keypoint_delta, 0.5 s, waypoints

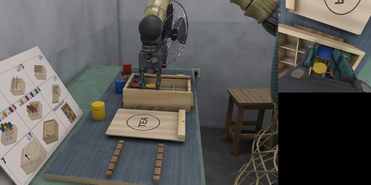R 40 376 958, 0 100 0, -99 0 16, 43. Base. Camera 469, 0 38 92, 100 1 0

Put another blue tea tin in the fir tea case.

R500501499514500498485501503 B500500500
